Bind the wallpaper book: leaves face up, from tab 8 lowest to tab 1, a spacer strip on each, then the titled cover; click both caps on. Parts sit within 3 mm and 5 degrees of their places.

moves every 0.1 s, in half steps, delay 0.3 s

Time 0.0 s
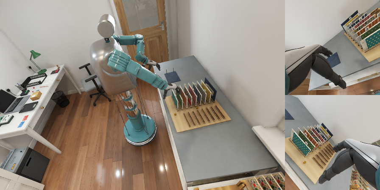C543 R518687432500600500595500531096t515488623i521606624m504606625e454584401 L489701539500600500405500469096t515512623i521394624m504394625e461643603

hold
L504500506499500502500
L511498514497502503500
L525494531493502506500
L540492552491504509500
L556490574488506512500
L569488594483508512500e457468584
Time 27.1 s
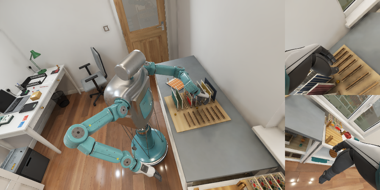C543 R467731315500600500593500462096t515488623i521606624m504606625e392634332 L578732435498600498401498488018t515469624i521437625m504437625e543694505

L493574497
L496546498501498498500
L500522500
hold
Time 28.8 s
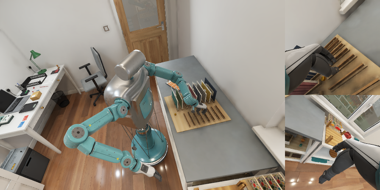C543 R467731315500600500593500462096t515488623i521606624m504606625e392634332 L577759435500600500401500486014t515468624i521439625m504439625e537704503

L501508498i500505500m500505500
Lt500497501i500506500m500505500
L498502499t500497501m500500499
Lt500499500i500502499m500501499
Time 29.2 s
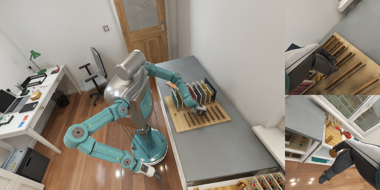C543 R467731315500600500593500462096t515488623i521606624m504606625e392634332 L577763435500600500401500486004t515464624i521444626m504445625e536706503

Lt500496498i499503498m500502499
Lt501493497i499506497m500505499
hold
hold
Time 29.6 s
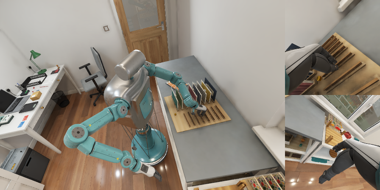C543 R467731315500600500593500462096t515488623i521606624m504606625e392634332 L577763435500600500401500486002t515463625i522446626m504446625e536706503

L500488500
L500472500t500494498
L502452501497496503500
L502438505492492507500
L504426511486486516500e518470519
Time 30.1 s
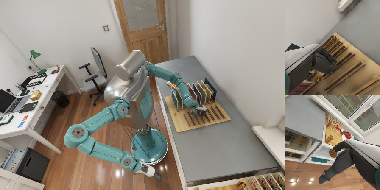C543 R467731315500600500593500462096t515488623i521606624m504606625e392634332 L577762435500600500401500486000t515462624i521447625m504447626e537705503

L505416518480480524500e518466524
L504406524472472531500e514468531
L504402530469470534500e509472537
L503408541466468535500e505476546
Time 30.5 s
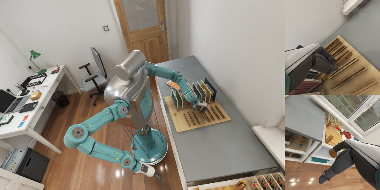C543 R467731315500600500593500462096t515488623i521606624m504606625e392634333 L577748436492599492403491479000t515462624i521447625m504448626e540700507

L503416552465468537500
L499432568464470536500
L496448580462472535500
L493466596460472534500
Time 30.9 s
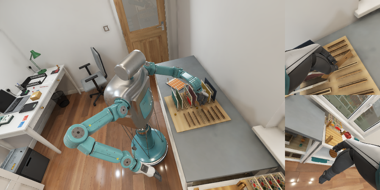C543 R467731315500600500593500462096t515488623i521606624m504606625e392634332 L577728442474590465415462464000t515462624i521447625m504448626e541695516

L489480610461472533500
L483492622463472532500
L480502625465474528500
L479508618470476522500
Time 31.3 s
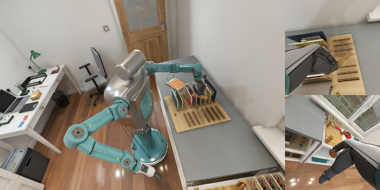C543 R467731315500600500593500462096t515488623i521606624m504606625e392634332 L576717459464568436436432464000t515462624i521447625m504448626e533696537

L477510606476480518500
L477510588483484514500
L478510576486486511500e440430563
L480510561490488508500e452438546
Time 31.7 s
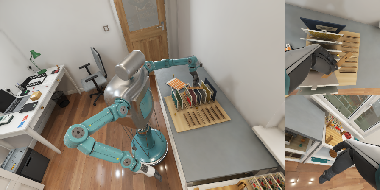C543 R467731315500600500593500462096t515488623i521606624m504606625e392634332 L572717483469544416456415472000t515462624i521447625m504448626e515691560

L483508552492490507500e460484525
L483508552494492508500e460534510
L476508571492488507500e441558508
L465510594490482508500
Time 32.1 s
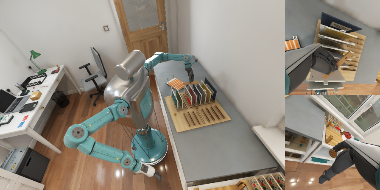C543 R467731315500600500593500462096t515488623i521606624m504606625e392634332 L568718498475533409465409477000t515462624i521447625m504448626e504681570

L451510616489478510500
L444508626490474513500
L440506626492472512500
L438506625492472512500
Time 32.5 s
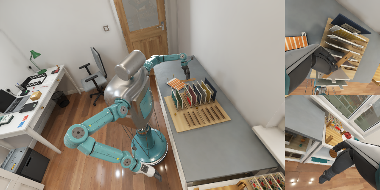C543 R467731315500600500593500462096t515488623i521606624m504606625e392634332 L562719514483525405473406480000t515462624i521447625m504448626e489694571

L434514624495470511500
L433522621495466511500e426502499
L434536615495462511500e429500496
L438548606492460512500e439506489
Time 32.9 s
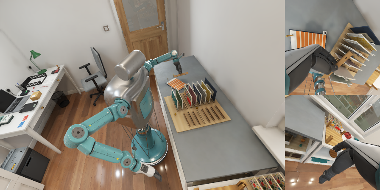C543 R467731315500600500593500462096t515488623i521606624m504606625e392634332 L550720541502519402484403481000t515462624i521447625m504448626e472701570

L447562590492460512500
L457570575493460510500
L466572555496466509500
L474566541497472507500
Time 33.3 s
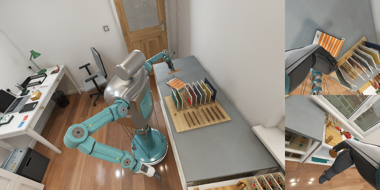C543 R467731315500600500593500462096t515488623i521606624m504606625e392634333 L538727564528515405496402483000t515462624i521447625m504448626e459702568

L482558529497478505500
L486550520498484504500
L493536510499490502500i499504499
L497524505
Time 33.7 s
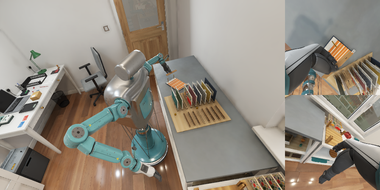C543 R467731315500600500593500462096t515488623i521606624m504606625e392634333 L532741576549514414505401487000t515462624i521447625m504448626e455706565

L499512502
L500504500
L500500500500498500500
hold
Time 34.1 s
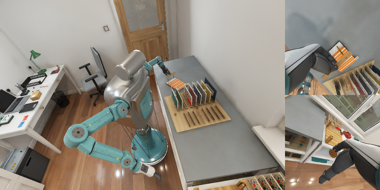C543 R467731315500600500593500462096t515488623i521606624m504606625e392634333 L531748578554514417507401488000t515462624i521447626m504448626e455708564

hold
hold
L499500497503500497500
L499502497505500494500
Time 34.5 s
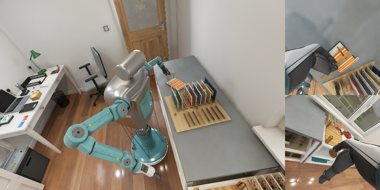C543 R467731315500600500593500462096t515488623i521606624m504606625e392634333 L531748578555514417507401488000t515462624i521447626m504448626e455708564

L497504497505498494500
L499504497505498494500
L498506499504500495500
L500510500
L500512500
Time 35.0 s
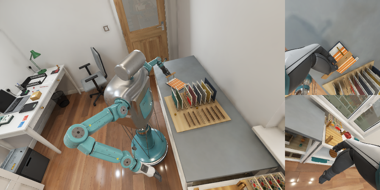C543 R467731315500600500593500462096t515488623i521606624m504606625e392634333 L531749578556514418504401485000t515462624i521447626m504448626e453709562

L500512500
L500512500
L500510500
L500510500
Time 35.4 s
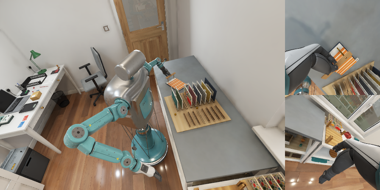C543 R467731315500600500593500462096t515488623i521606624m504606625e392634333 L531751578556515418502401484000t515462624i521447626m504448626e453710561

L500510500
hold
L500502500t499493498i500505498
hold
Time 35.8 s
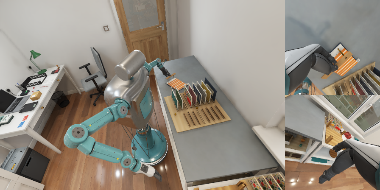C543 R467731315500600500593500462096t515488623i521606624m504606625e392634333 L531753578556515418502401484000t515462624i521447626m504448626e454711561

hold
hold
L500510500502500501500t500494498i500503499m500502499
L500518500505500503500t500498499i500501499m500501499
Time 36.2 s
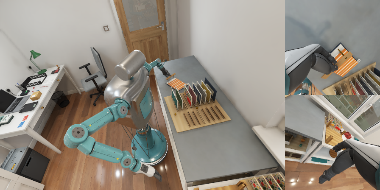C543 R467731315500600500593500462096t515488623i521606624m504606625e392634333 L531754578556515418502401484000t515462624i521447626m504448626e454711561

L500520500514500509500t500501500i500499500m500499500
L501518498522500515500i500499500m500499500
L501518498527500517500t500502500i500498500m500498500
L501518498529500518500t500502500i500498500m500498500
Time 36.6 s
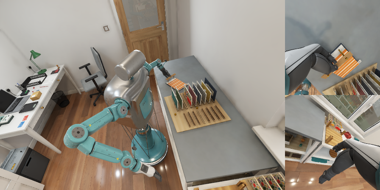C543 R467731315500600500593500462096t515488623i521606624m504606625e392634333 L531756578555518419504402481001t515463624i521447625m504447626e453711561

L501518498529500518500t500505500i500495500m500495500
L501516498527500517500t500504500i500494500m500494500
L497510505516500512500t500501500
L492502512i500498500
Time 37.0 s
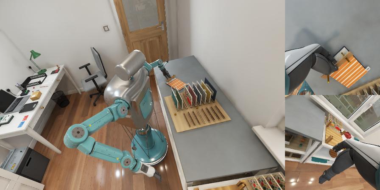C543 R467731315500600500593500462096t515488623i521606624m504606625e392634333 L531761578552540424515409462005t515465624i521445625m504445626e450708562

L485496522
L482492529
L481482531
L482474529
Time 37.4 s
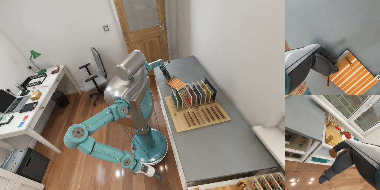C543 R467731315500600500593500462096t515488623i521606624m504606625e392634333 L530763580548551429522414453013t515467624i521439625m504440626e450706563

L487480518
hold
hold
hold
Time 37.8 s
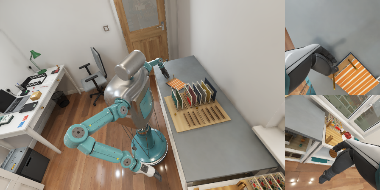C543 R467731315500600500593500462096t515488623i521606624m504606625e392634333 L526759586549551429522414454012t515467624i521440625m504439626e449704564

hold
hold
hold
L500502500
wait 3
L503492499502502496500t500503500i500497500m500497500
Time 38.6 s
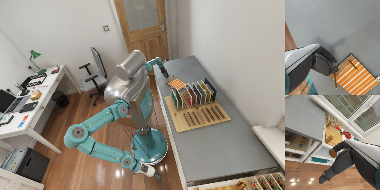C543 R467731315500600500593500462096t515488623i521606624m504606625e392634333 L525759586548551429522414454012t515467624i521440625m504439626e449704564

L509484495503506493500
L518470490504510486500
L529456485506516478500
L541444477508524468500
L554438470510528463500
